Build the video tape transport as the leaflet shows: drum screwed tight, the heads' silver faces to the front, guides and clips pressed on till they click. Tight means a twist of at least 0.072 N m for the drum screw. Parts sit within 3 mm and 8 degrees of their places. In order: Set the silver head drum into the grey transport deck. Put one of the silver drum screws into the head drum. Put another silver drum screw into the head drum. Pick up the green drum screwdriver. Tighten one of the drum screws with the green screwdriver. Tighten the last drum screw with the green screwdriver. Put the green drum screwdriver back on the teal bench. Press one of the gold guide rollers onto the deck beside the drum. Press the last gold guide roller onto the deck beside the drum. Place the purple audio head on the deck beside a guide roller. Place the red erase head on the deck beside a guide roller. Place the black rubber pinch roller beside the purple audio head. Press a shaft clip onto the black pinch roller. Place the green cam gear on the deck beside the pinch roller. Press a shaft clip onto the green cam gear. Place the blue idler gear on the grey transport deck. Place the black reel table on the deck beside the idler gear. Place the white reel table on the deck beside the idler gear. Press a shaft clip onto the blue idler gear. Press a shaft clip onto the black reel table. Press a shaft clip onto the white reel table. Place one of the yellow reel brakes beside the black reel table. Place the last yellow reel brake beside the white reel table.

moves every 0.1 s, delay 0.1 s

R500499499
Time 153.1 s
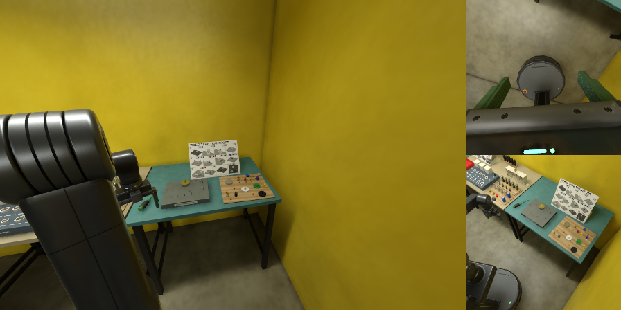C524 R407622370500600500578500563110e445522296 E461525

B502498498
B507493493
B515487486
R501501502 B522480480
B529473474
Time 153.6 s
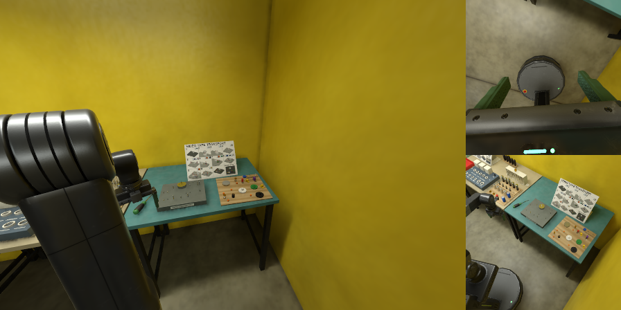C524 R407622370500600500578500563110e444522294 E461525

B534468468
B538463463
B542459459
B546456456
B548454455
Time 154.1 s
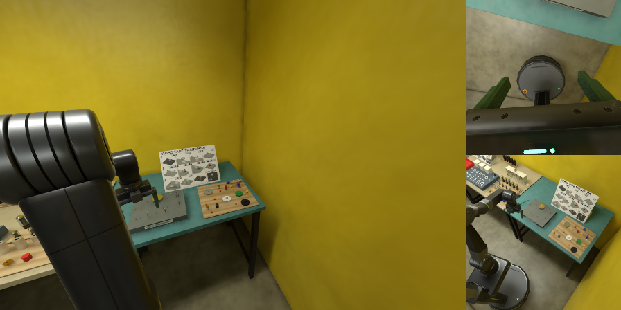C524 R407622370500600500578500563110e444523292 E461525

B548453454
B548453454
B547455455
B544457457
B541460460
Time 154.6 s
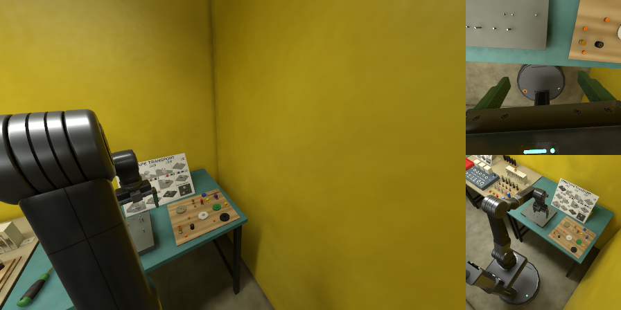C524 R407622370500600500578500563110e444523291 E461525

B537465465
B532470470
B526476475
B519482481
B512488488
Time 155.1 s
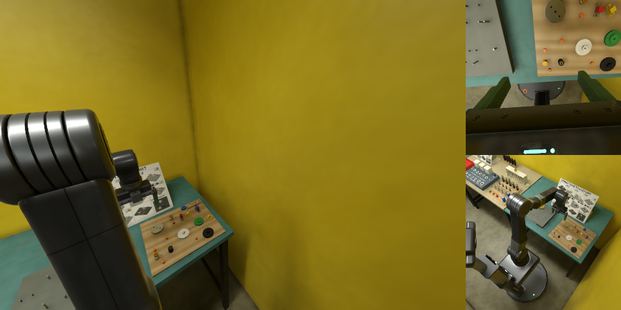C524 R407622369500600500578500563110e444522293 E461525

B505495495
hold
hold
hold
hold
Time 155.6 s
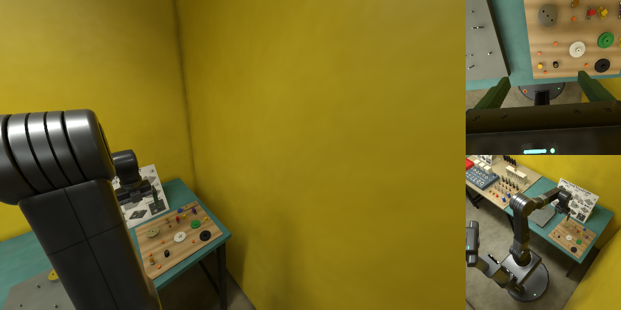C524 R407622370500600500578500563110e445522296 E461525

hold
hold
E506503
E528511
E560524
E593537
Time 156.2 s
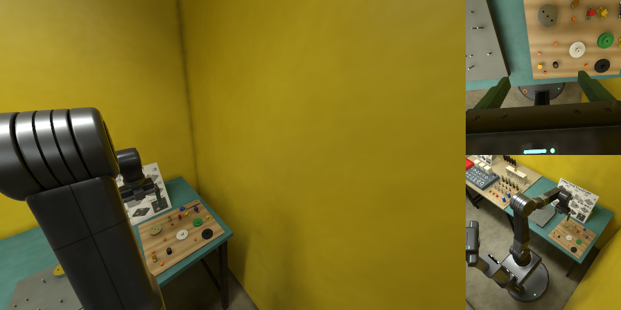C525 R412622373500600500580500560110e447522297 E463525

E616547
E625550
E617547
E594538
E559524
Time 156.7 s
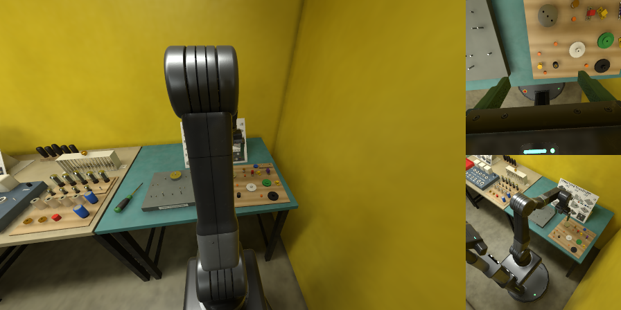C538 R506617398500600500600500506110e494517315 E496539

hold
hold
hold
hold
hold
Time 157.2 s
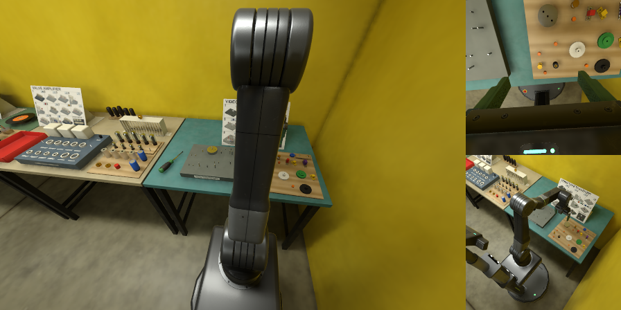C543 R540615393500600500599500486110e512515315 E508543

hold
R513495492500499500500
R528490485500498500500
R537486480500497500500
R540485478500497500500
R540485478500497500500
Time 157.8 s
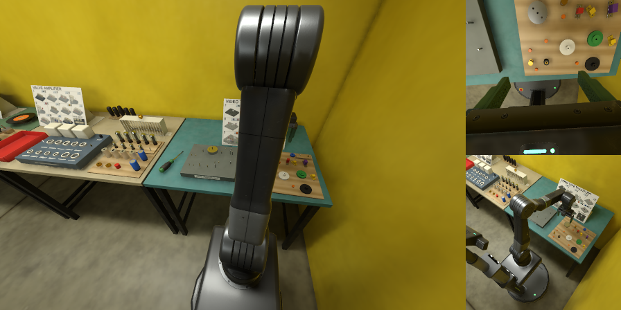C543 R551611388500600500599500488110e514515312 E508543

R538486479500497499500
R531489483500498499500
R522491487
R511495493500499500500
hold
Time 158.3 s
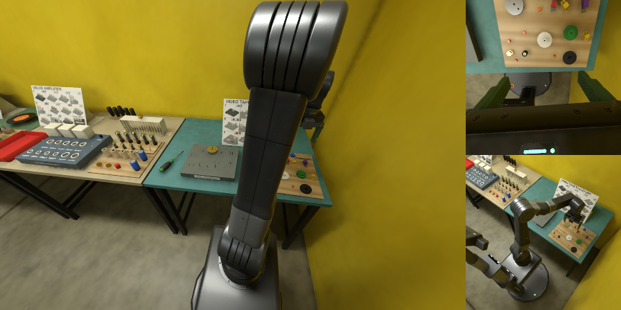C543 R569605378500600500600500492110e517514308 E508543

R500500500
hold
R499502501500500499466
R494513509
R489526518
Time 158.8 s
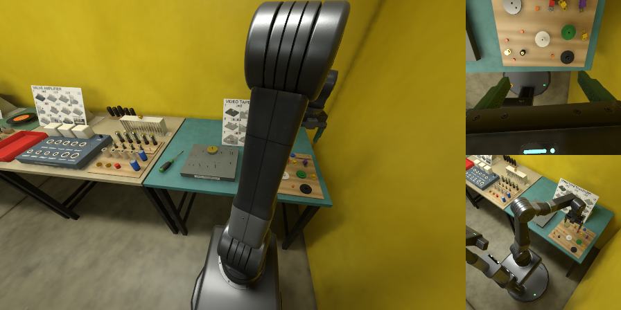C543 R570605378500600500600500493110e518514308 E508543

R486535526
R485539529
R484541530
R484541530
R484541530
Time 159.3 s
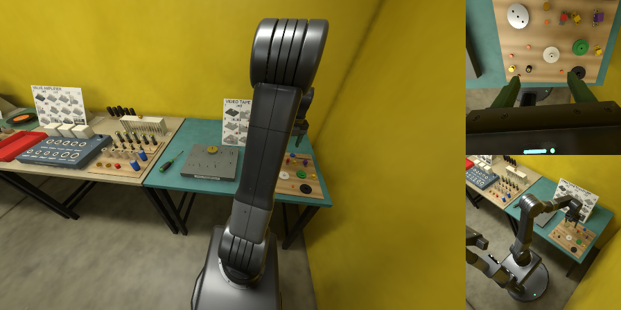C543 R563624392500600500600500493076e521519323 E508543

R484541530
R484540530
R484540529
R485540528
R486539526
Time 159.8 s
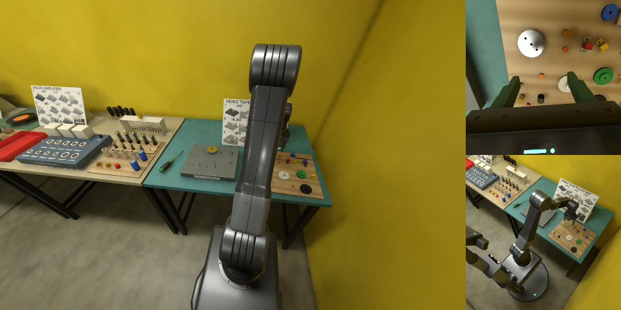C543 R554647409500600500600500493076e522530345 E508543

R490532518
R494524509
R498513503
hold
hold
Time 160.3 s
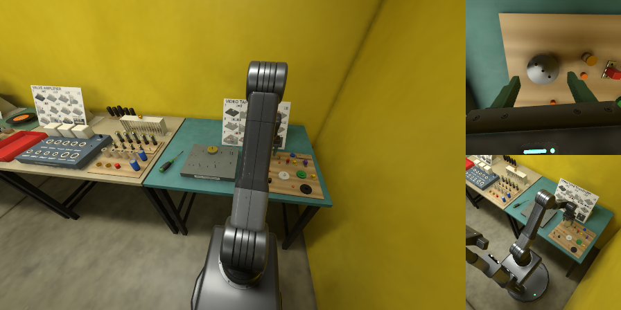C543 R550663417500600500600500493076e521539357 E508543

hold
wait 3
R500498499
hold
hold
hold
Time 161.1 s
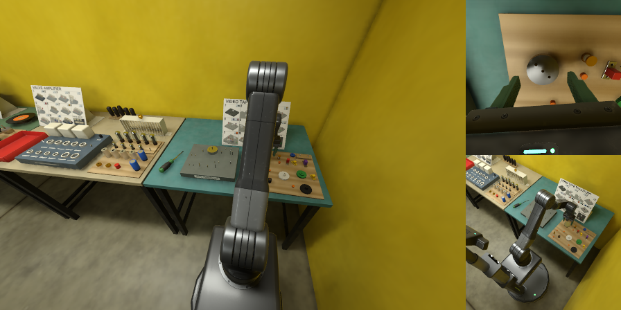C543 R550663417500600500600500493076e521539357 E508543

R499507499
R499516500
R499520500
R499518500
R500513499
R500507499
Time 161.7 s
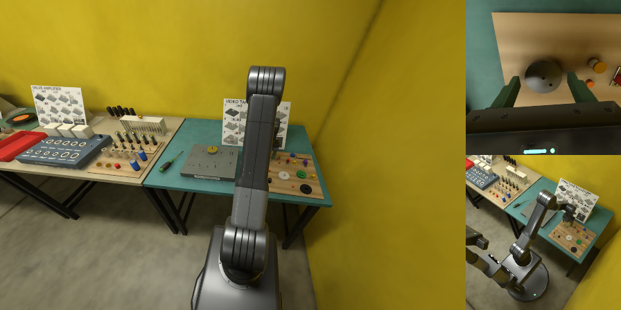C543 R550670417500600500600500493076e522543361 E508543

R500502499
hold
R500500499500500500460
R500500499500500500460
R499499499500500500460
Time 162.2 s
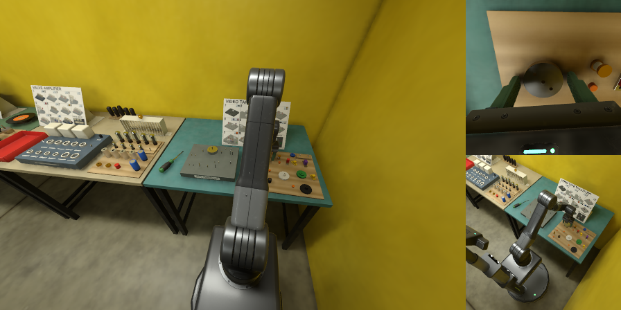C543 R550673417500600500600500493076e522544362 E508543

R499499499500500500460
R500499499500500500490
R500499499500500500490
R500499499500500500490
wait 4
R500492499
R497485500
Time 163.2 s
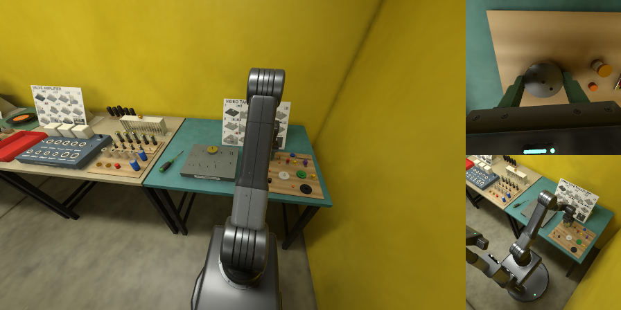C543 R550672417500600500600500493061e522545362 E508543

R485478501500495500500
R471475503500490500500
R459478504500488500500
R454483505500487500500
R452485505500486500500
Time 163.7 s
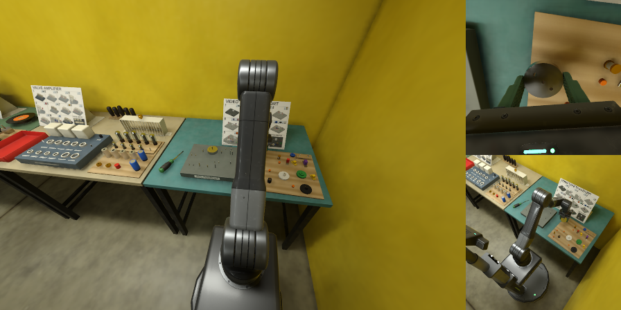C543 R536661419500600500600500508061e515538357 E508543

R452486505500486500500
R453486505500487501500
R453486505500487501500
R452486505500486500500
R452485506500486500500
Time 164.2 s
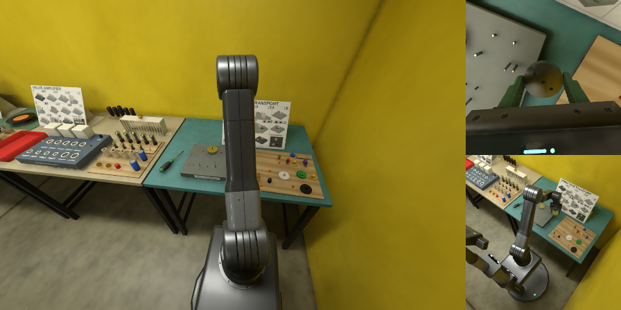C543 R510654422501600500594500534061e502535353 E508543

R453485506500487501500
R453486505500487501500
R453486505500487500500
R453487505500487500500
R454491505500487501500
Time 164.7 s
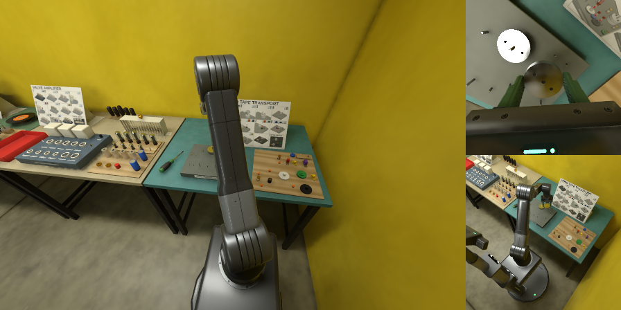C543 R483647426501600500583499556061e490535350 E508543

R459497504500488501500
R475508502500492500500
R491516500
R500512499
hold
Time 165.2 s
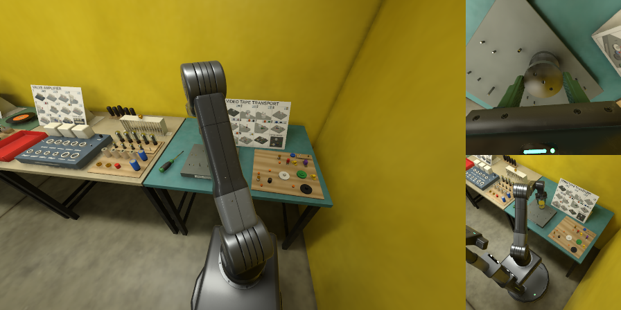C543 R469650428501600499573500568061e481538352 E508543

hold
hold
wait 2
R502499499
hold
hold
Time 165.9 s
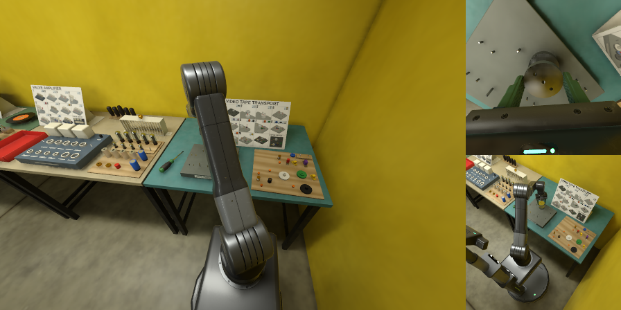C543 R469650428501600500573500568061e481539353 E508543

hold
R501503499
R501508500
R501509500501500501500
R501507499
R501507498
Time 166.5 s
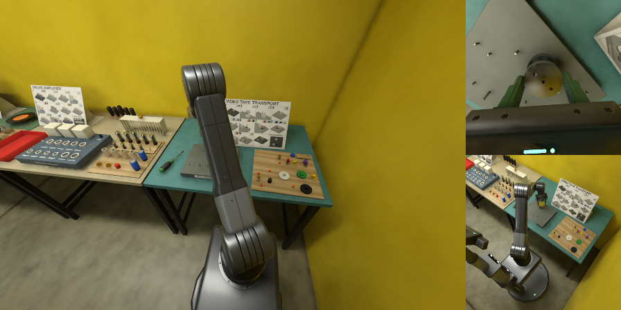C543 R469654428500600500573500568061e481540354 E508543

R501509499
R501511499
R501510499
R501506499
R501503499
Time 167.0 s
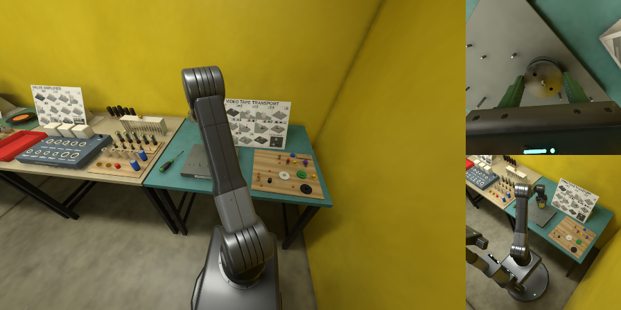C543 R469659428500600500573500568061e480542356 E508543

hold
hold
R501500499500500500514
R501500499500500500510
hold
hold
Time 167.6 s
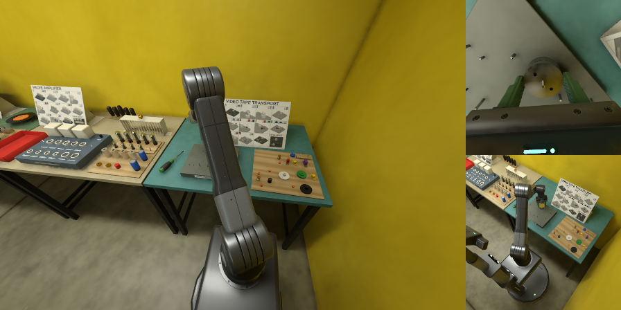C543 R469660428500600500573500568071e480543357 E508543

hold
hold
R501492499
R504485499500500500460
R520483498500501500460
R539484497500501500490
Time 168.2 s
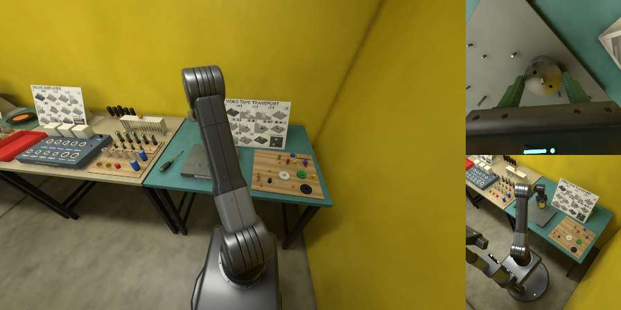C543 R470657428500600500573500568061e481541355 E508543

R556489498500502499490
R562495502501502499480
R557502498
R554502497500502499500
R555502496
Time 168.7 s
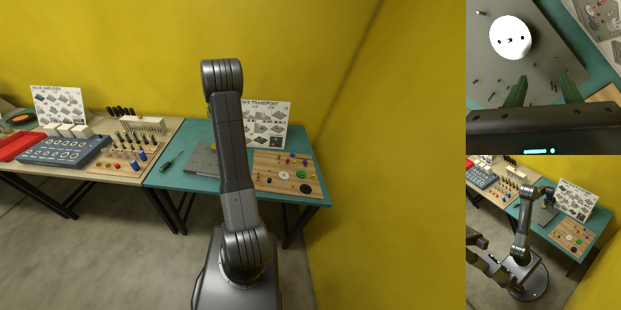C543 R495654427500600500575500566043e493537354 E508543

R556502497500501500500
R556502498500502500500
R556502497
R555502497500501499500
R555502497500502499500
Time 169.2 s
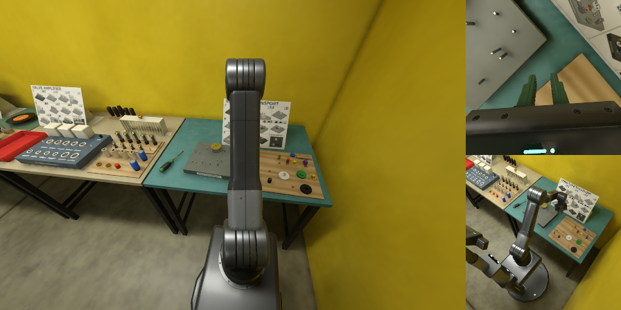C543 R526655426499600500577500564022e509538356 E508543

R555502497
R555501497501501500500
R555502497500502500500
R555502497
R555502498500502499500
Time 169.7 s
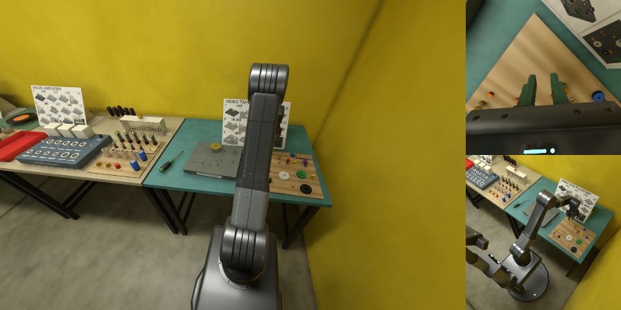C543 R556656425499600500579500561022e524541359 E508543

R554502497
R554502497
R554502498500502500500
R554502498
R550504497501501499500
